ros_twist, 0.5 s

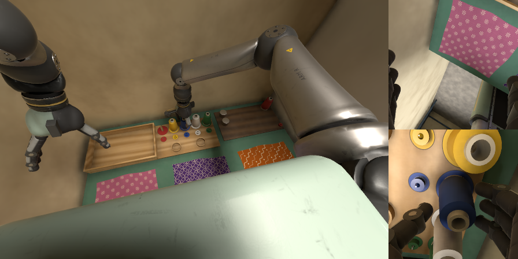R 530 -45 879, 3 2 -100, 96 28 3, 55, tips 0 -34 145, 23 33 146, 0 39 147, -23 33 146. L 314 289 1148, -31 29 -91, 25 -89 -37, 126, tips 0 76 145, 23 -74 147, 0 -74 147, -23 -74 147. Base. Head -12 60. Camera 118 -13 1491, 49 -10 -87, -21 -98 0

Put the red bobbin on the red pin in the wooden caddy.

right_twist: {linear: {x: -0.001, y: -0.002, z: 0.028}, angular: {x: 0.00, y: 0.00, z: 0.00}}
right_gripper: {position: 0.054}
right_thumb: {thumb_x: 0.000, thumb_y: 0.000, thumb_z: 0.000}
right_index: {index_x: 0.000, index_y: -0.002, index_z: 0.001}
right_middle: {middle_x: 0.000, middle_y: -0.008, middle_z: 0.000}
right_ring: {ring_x: 0.000, ring_y: 0.000, ring_z: 0.000}
left_twist: {linear: {x: 0.000, y: 0.000, z: 0.000}, angular: {x: 0.00, y: 0.00, z: 0.00}}
left_gripper: {position: 0.126}
left_thumb: {thumb_x: 0.000, thumb_y: 0.000, thumb_z: 0.000}
left_index: {index_x: 0.000, index_y: 0.000, index_z: 0.000}
left_middle: {middle_x: 0.000, middle_y: 0.000, middle_z: 0.000}
left_ring: {ring_x: 0.000, ring_y: 0.000, ring_z: 0.000}
cmd_vel: {linear: {x: 0.000, y: 0.000}, angular: {z: 0.000}}
head: {pan: 0.00, tilt: 0.00}
